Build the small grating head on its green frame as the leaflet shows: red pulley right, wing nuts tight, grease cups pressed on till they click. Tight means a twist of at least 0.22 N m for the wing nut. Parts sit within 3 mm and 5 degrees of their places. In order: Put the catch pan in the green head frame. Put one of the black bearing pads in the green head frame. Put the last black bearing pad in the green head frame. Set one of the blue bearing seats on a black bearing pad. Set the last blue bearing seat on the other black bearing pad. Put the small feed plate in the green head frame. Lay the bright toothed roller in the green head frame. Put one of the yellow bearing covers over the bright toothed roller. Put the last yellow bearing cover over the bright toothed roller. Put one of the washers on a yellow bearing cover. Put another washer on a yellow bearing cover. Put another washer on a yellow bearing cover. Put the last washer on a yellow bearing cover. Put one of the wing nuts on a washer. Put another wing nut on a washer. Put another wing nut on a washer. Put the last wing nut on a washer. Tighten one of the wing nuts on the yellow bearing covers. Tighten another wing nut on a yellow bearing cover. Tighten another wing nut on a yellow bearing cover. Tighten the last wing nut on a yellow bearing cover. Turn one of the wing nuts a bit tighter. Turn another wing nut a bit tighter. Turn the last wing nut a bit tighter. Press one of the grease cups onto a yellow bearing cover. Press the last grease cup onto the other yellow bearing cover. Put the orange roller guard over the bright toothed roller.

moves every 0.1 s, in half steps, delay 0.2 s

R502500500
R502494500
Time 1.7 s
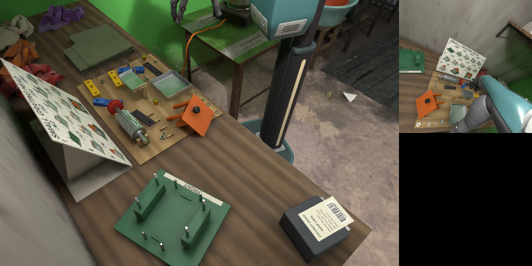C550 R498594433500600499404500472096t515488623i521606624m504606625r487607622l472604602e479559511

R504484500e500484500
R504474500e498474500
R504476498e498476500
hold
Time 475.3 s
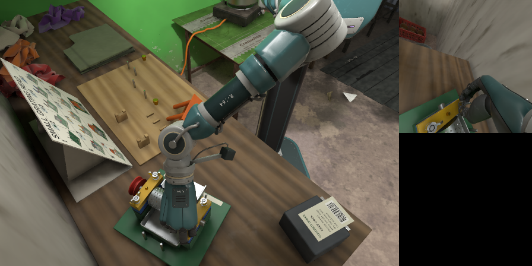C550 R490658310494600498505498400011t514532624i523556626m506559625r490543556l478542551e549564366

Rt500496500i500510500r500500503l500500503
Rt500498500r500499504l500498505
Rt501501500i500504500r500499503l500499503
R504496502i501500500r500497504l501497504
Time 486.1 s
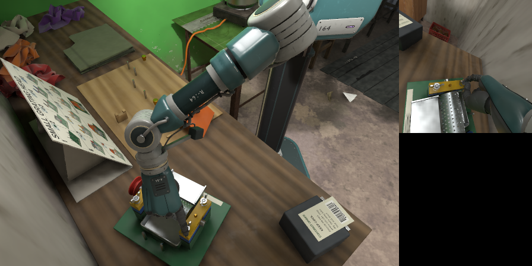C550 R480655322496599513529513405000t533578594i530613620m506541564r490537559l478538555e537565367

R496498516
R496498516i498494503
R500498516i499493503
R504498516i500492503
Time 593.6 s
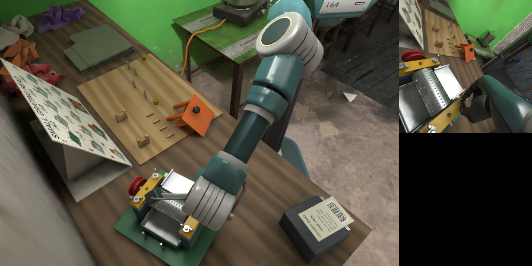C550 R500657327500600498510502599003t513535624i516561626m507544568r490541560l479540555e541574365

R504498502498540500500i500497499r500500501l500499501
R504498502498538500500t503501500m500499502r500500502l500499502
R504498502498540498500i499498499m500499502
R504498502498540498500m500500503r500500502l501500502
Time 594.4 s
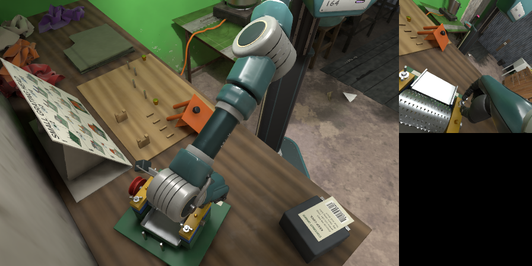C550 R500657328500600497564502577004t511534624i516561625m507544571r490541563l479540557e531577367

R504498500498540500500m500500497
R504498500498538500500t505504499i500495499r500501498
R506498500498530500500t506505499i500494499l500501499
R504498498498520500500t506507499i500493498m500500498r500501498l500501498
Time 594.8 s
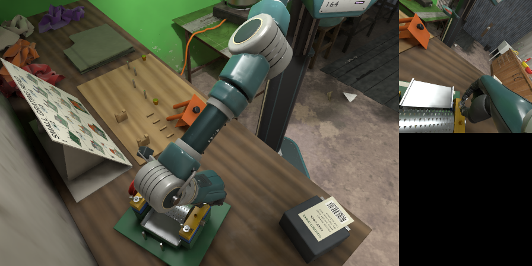C550 R500657328500600498583501556003t510534624i517561625m507544569r490541561l478540555e529576368

R504498498498514500500t507506499m500500498r500501498
R504498498498514500500t507504500i499495499
R504498498498514500500t507503500i499496499r500500501l501500500e502502502
R504498498498514500500t507502500i499497499m500500502l501499501
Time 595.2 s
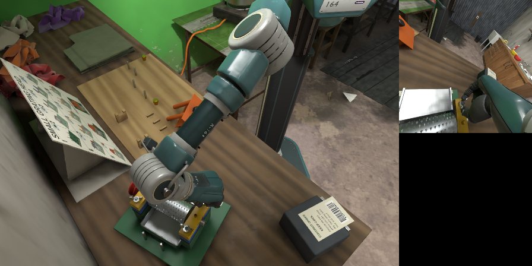C550 R500657328500600498591501541003t508534624i517560625m507544567r490542559l478541554e529574367

R504498498498514500500t507502500i499498499r500499502l501499502
R504498498498516500500t507502500m499500503r500499502l500499503
R504498498498516500500m499500503r500499503
R504498498498514500500t507501500l500500502
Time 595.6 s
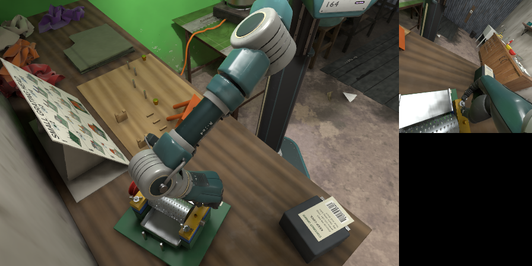C550 R500657328500600498595501532004t508533624i517560625m507544568r490542560l479540554e530573367

R504498498496514500500i498499500m500500502r500500502
R504498498498514500500m500500502l500500501
R504498496498514500500t508502500
R502498496498514502500
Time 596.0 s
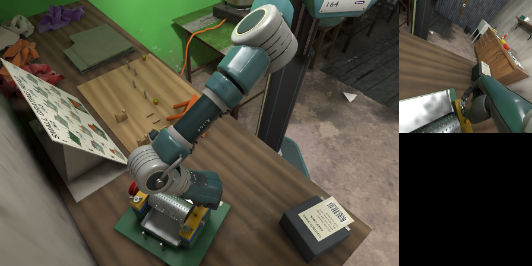C550 R500657328500600498597501523004t507533624i518560625m506544571r490541563l479540557e530572367

R502498496498514502500
R502498496498516500500t508501501
R502498496498516500500e504504500
R502498496498516500500r500500501l501500501
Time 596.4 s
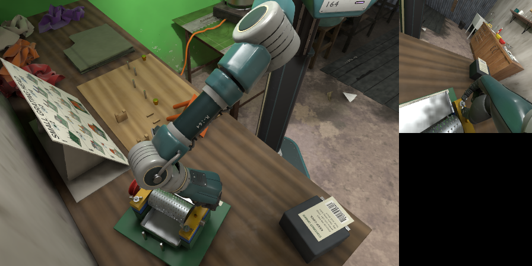C550 R500657328499600498599501514004t507533623i517560626m506544572r490541564l478539558e531570367

R502498496498514500500
R502498496496514502500e508500498
R502498496496516502500m500500501
R502498496498516500500
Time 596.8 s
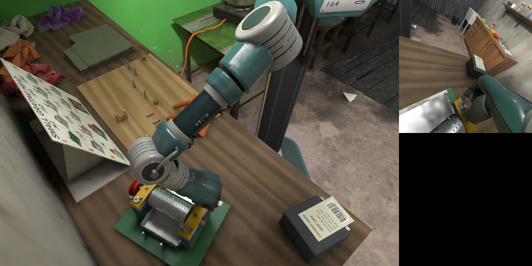C550 R500657328500600499600500504004t506533624i517560626m506544572r490541564l479539558e532570366

R500498496498516500500
R500498496498514502500
R502498496498514502500
R500498496498516500500
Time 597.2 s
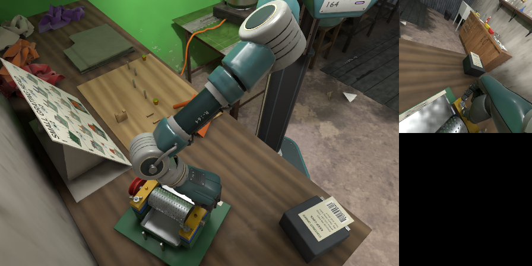C550 R500657328500600498600500494004t506533624i517560626m506544573r490541565l479539558e533570366

R500498496498516500500
R500498496496516502500
R500498496496516502500
R500498496498516500500
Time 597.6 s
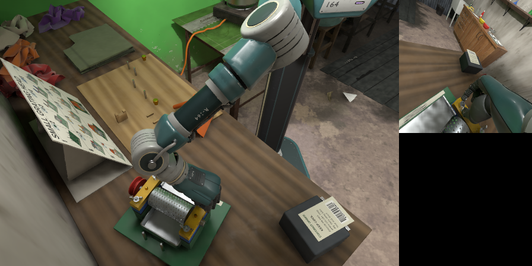C550 R500657328500600498599500485004t505533623i518559626m506544573r490541565l479539558e534568366

R500498494498516500500
R500498494498516502500
R500498496498516502500
R500498496498516500500
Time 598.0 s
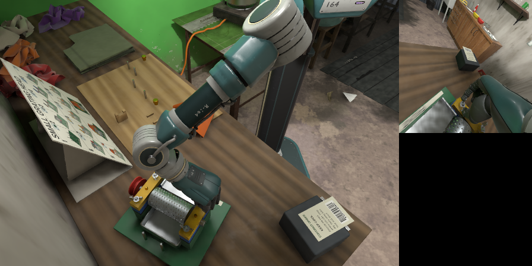C550 R500657328500600498597500475004t504533623i518559626m506544573r490541565l479539558e535567366

R502500500500498500500
hold
hold
R500498502
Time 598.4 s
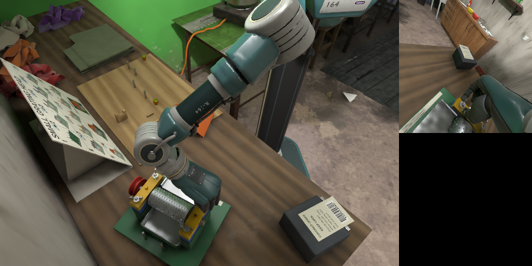C550 R501657328500600498596500470004t504533623i518559625m506544573r490541565l479539558e535566365

hold
R500498500498496502500i499501500
R500498496500470502500t511501501i499502500r500499501
R498496492500446502500t511499501i499503500m500500501l500500501
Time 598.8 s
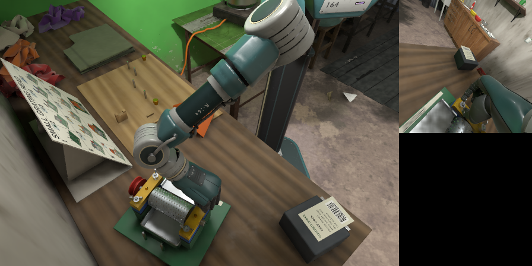C550 R500657328500600498596500472004t504533623i517559625m506544573r490541565l479539558e535566365

R498490492500446500500t509499500i499504500
R500480496498458500500i498503500r500500501
R500460494496472504500t505498500
R498446488492480508500t504499500
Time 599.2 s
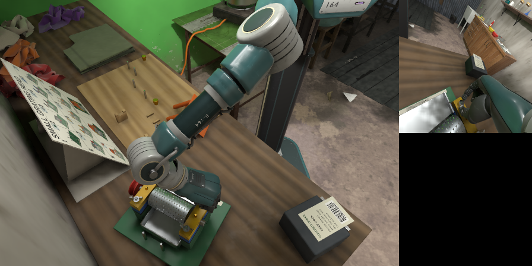C550 R500656327500600499600500506007t512532624i517563626m506544574r490540566l479539559e532571366

R485454472484476516500t501499500i498499499
R471474457479470523500i499499500
R465490447475466523500t499500500
R467504449475466521500
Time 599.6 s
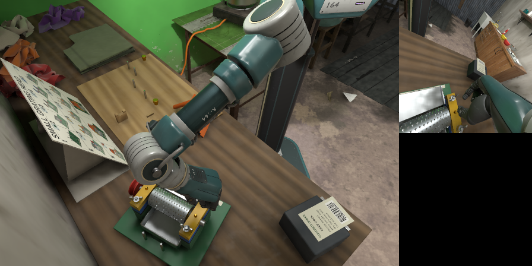C550 R497647322492599490597510524008t516530624i515563625m506544574r490540566l479539559e535567366

R477518465478472515500
R489528480484482508500
R496520494492492504500
R500506502
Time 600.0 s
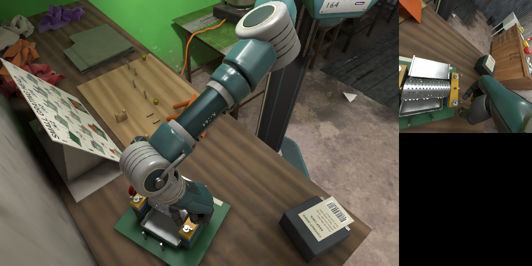C550 R490649311484594471587527541008t516530624i515563626m506544574r490540566l479539559e531570366

hold
hold
hold
hold
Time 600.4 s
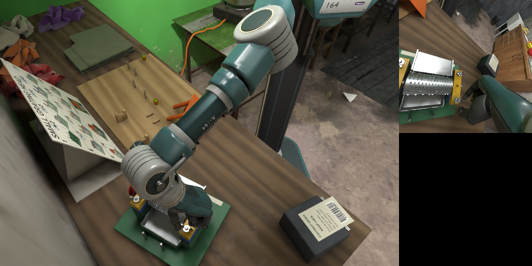C550 R490651310484594469586529542008t516531624i515563626m506544574r490540566l479539559e531572367

R504506506502498500500i500498499
R504516506t500504499i501494498m500500499r500500499l500500499
R504520506502500500500t499501500i500498500m500500501r499500500l500499500
R504516506t500501500i500499500m500500501
R504512504t500504499i500497499m500500499r500500499l500500499
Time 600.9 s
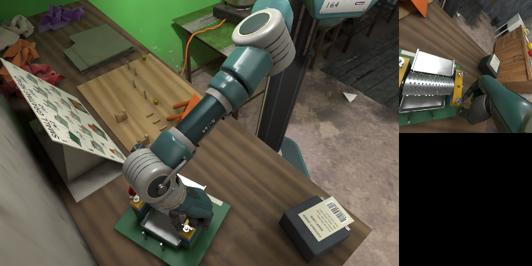C550 R490654311484594470586528543005t516532624i516559624m506544573r490540566l479539559e530573367

R502508504t500500501i500501500m500499500r501500500l501500500
R502504504t500501500i500499500m500499500
Rt500503499i501496499m500500499r500500499l500500499
Ri501495499m500500497r500500497l500500498
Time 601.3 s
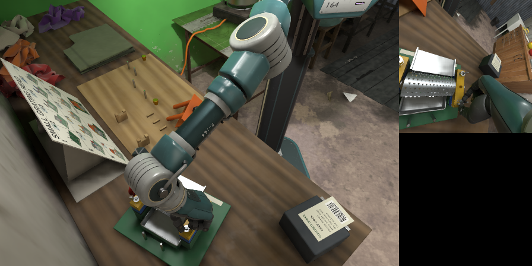C550 R490656311484594470586528543003t515534624i516559624m506543574r490540565l479539559e529576368

Rt500504499l500500497
Rt500504499i500495499m500500497r500500497
R500500504500508498500t501504499i501494498m500500497r500500497l501501498
R500500502500516496500t501504499m500500497l501501498
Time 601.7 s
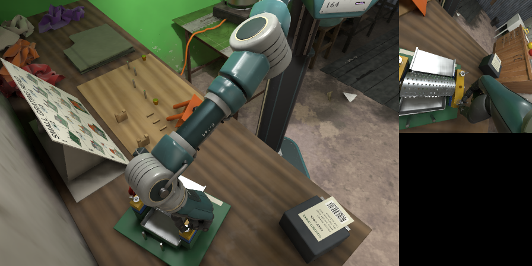C550 R491657311484594470586528543000t515537623i516556624m506543571r491540563l479539557e529576368

R498500502500518494500t501501500i501497499m500500497r500500497l501501498
R498500502500518494500i500498500m500500497l500500498
R498500502502520494500t501500500i500498500m500500497r499501498l500501498
R498500502502520494500t501498501i499500500m500501498
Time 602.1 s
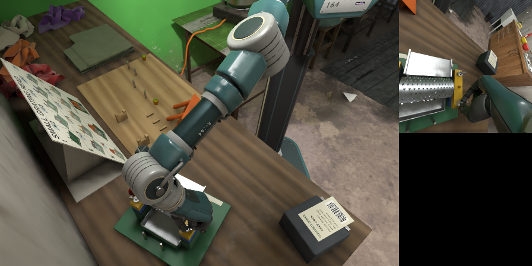C550 R491656311485595472591524534000t515539622i517555624m506544568r491540560l479540554e528576368

R500502502502520494500t501497501i499501500m500501500r499502500l500501500
R500502502502520494500t501496501m500500502r500501502l500500502
R500500500502520494500i500502501m500499503
R500500500502520494500t502497501m500499503r500500503l500499503
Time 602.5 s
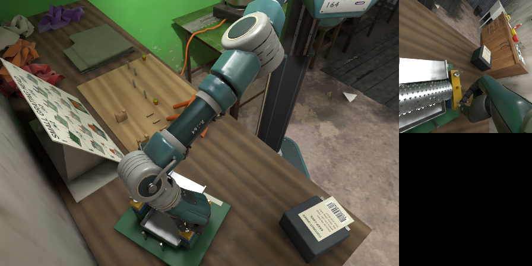C550 R490656311486596476596519521000t513537623i516555624m506544566r490541559l479541553e525576369

R500500500502520494500t503497501i499502501m500500503
R500500500504520494500t503496501m500500503r500499502l501499502
R498500500504520494500r500499502
R498500500504520494500i499503500m500500502l501500501e490518508
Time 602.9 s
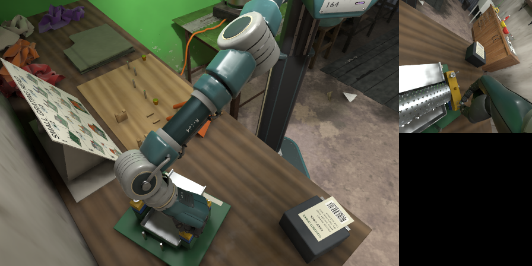C550 R490656311488597480599514508000t512536623i517556625m506543570r490541562l478540556e523577370

R500502500502522494500l500500501
R502502498502520494500i499502500r500500501
R502500500502512498500t503503500i499500500
R502500500t504508499i500496499m500500498r500501499l500500499
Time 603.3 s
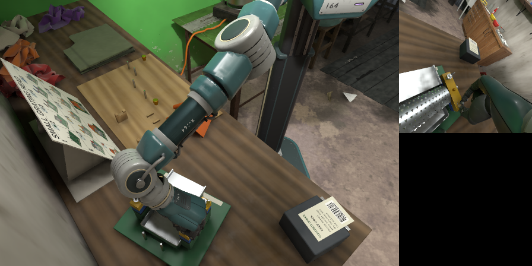C550 R490656311490598485599509494003t512532624i517557624m506544572r490540564l479540557e522578370

R502500500500502500500t504510498i501493498m500500497r500500497l501500498
R502500500m500500497
Rt504508498i500494498m500500497r500500497l501501498
R502500500498502500500t503504499i499497499m500500497r500500497l500500498
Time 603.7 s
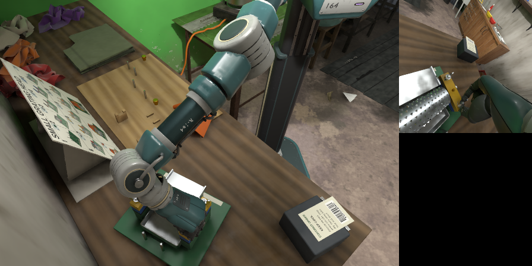C550 R490656311491599487599508491002t512534624i517557625m506544570r490541562l479540556e522579370

R502500500500510498500t503503500i499499500m500500497r500501498
R502500500504516496500t503502500i499500500m500500499l500500499
R502500498506520496500t503502500m500500501r500501501l500500501
R502500498504522496500t504502500i499501500m500500503r500500502
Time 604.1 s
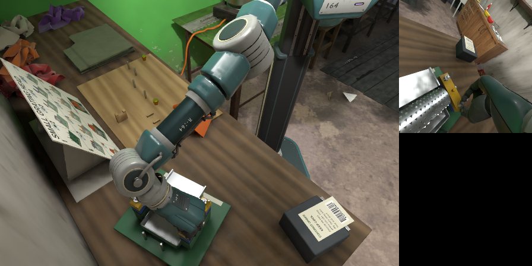C550 R490656311492599488599507487002t511534624i517557625m506544567r490541559l479540554e521579371

R502500498504522494500t504501500r500500503l500500502
R502500498506520494500m500500503l500500502
R500500498506520496500i499502501r500500502
R500500498504522496500t505501500m500500502l501500502
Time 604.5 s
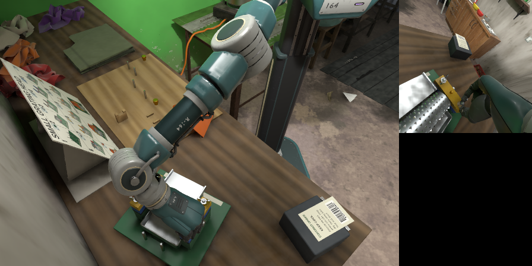C550 R490656311495600494596503473003t510533624i517557624m507544569r490541562l478540556e520579371

R500500498504522496500r500499502
R500500498502522498500m500500501e508506498
R500500498502522498500m500500501
R502502498502522498500
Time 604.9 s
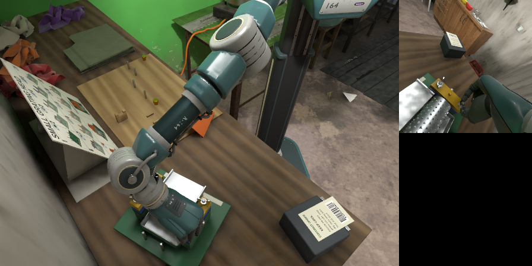C550 R490656311498600499591501459003t510533624i517557625m507544571r491540564l479540558e520579371

R500500500500530500500
R500500500498536502500m500500501
R500500500498524502500
hold
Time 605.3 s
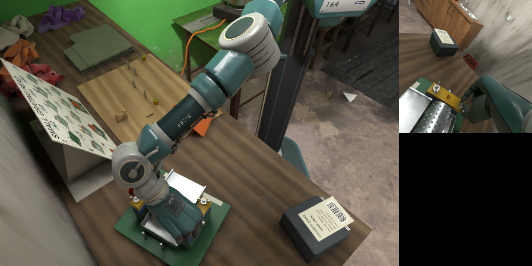C550 R490656311499600500582501443003t509533624i517557625m507544572r491540564l479540558e524577369

R498500500500504500500
Rl500499501
hold
R498500500498504502500
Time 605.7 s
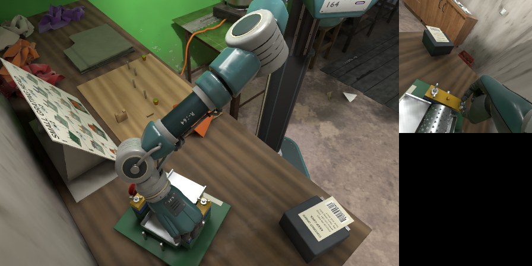C550 R490656311499600501578501438003t508532624i517557625m506544573r491540564l479540558e527575368

R498500498498518502500
R498500498498534502500
R498500500500542502500
R498500500500542502500
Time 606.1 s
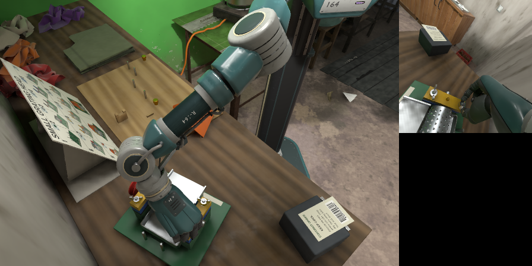C550 R490656311499600500573501432003t507532624i518557625m506544573r491540564l479539559e528574368

R496500500498542502500
R496500500498542502500
R496500500500544502500
R494500500500542504500
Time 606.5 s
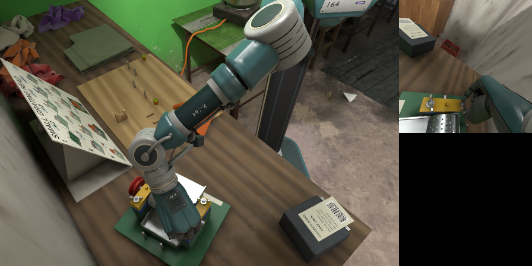C550 R490656311499600501551501414003t505532623i518556625m506544573r491540564l479539559e535569366

R494500502498528504500
R494500502
hold
hold
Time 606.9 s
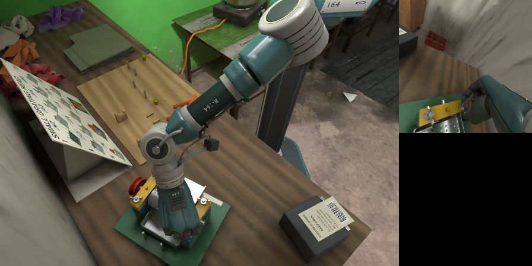C550 R491656311499600500532501405003t503532623i518556625m506544573r491540564l479539559e541566364

R494500502500520502500
R494500502500536502500
R492500502500544502500
R492500502500544502500
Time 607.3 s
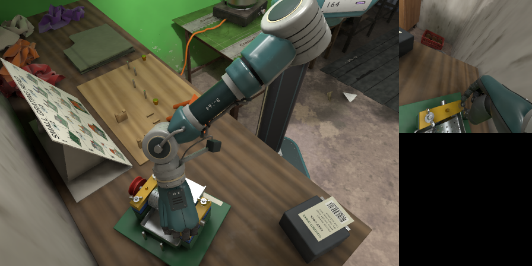C550 R491656310499600501525501403003t502532623i518556625m506544573r491540564l479539559e542565364

R492500504500546502500
R500498502500496500500
hold
hold
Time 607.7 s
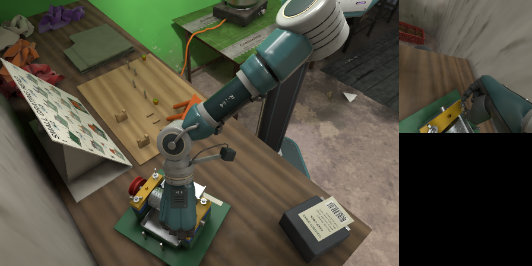C550 R491656310500600501499501400003t500532623i518555625m506544573r491540564l479539559e548562364

hold
hold
R494498502498472502500i499504501
R490498502496444502500t512502501r500500501
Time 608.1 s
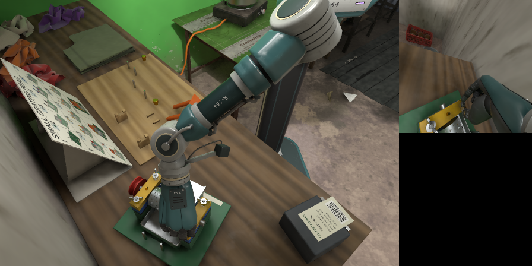C550 R491656310500600501510501401004t502531623i518556625m506544573r491540564l479539559e546563364

R490492502496444500500t511501501i498506501m500500501
R492484502498458500500t508499501i497507501l500500501
R496478502498478502500
R498470500498494502500t506499500i498505500
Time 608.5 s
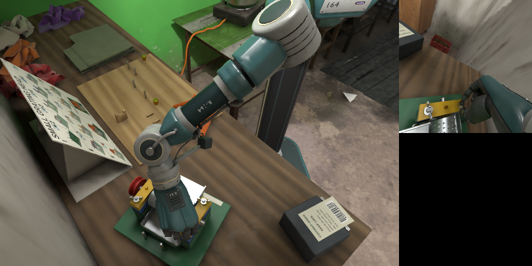C550 R490656311500600500543500410004t510532624i518558625m506544573r491540565l479539559e539567365

R498460500i498503500
R502458502t502500500i499501500
R504470502t499500500
Ri500499500
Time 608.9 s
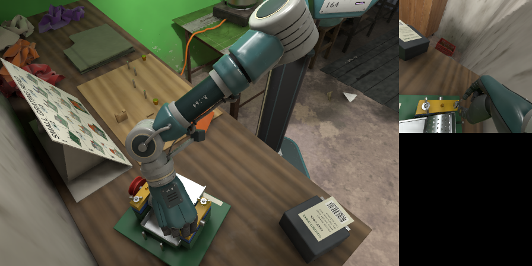C550 R489650310499600499549499413008t516531624i515564625m507544574r491540565l479539560e537564365

hold
hold
hold
hold
hold
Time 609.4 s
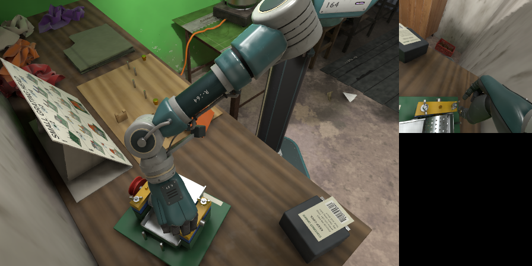C550 R489648310499600499549500413008t515531624i515563626m507544574r491540565l479539560e538562365

R504498502
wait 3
Rt500499500i500502500m500500501
Rt499490502i500513502m499501510
Rt499475502i503527502m498513534
Rt500464500i505534500m497536548
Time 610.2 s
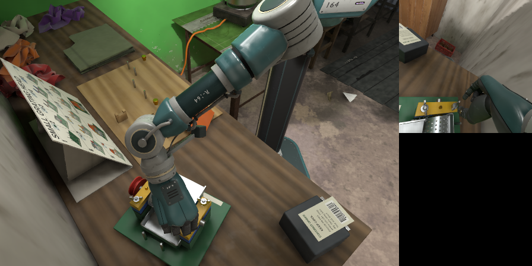C550 R490648310499600499549500413009t515530625i515564626m507544575r491540565l479539560e538562365

Rt501467497i505528497m500554539
Rt501479496i506518496m502544519
Rm502529503
Rm501515499
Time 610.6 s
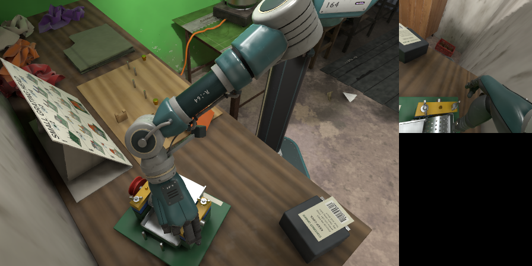C550 R490648310499600499549500413084t515494625i520600626m504585625r491540565l479539560e538562365

hold
R500496506t500507502i501500500m500497500
R497480526500504500500t500513501i501494500m500489500
R489464552500508500500t500516501i501491500m500487500
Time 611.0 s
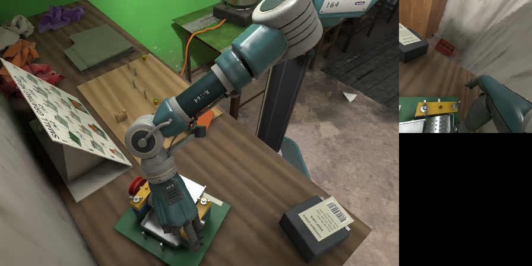C550 R489648310499600499549500413096t515488623i523602626m506606625r491540565l479539560e538562365

R480468587500514500500t500512500i500492499m500488500
R471484617500520500500t500511500i500492499m500488500
R467498629500524500500t500513500i500490500m500488500
R467506631500526500500t500513500i500488500m500488500
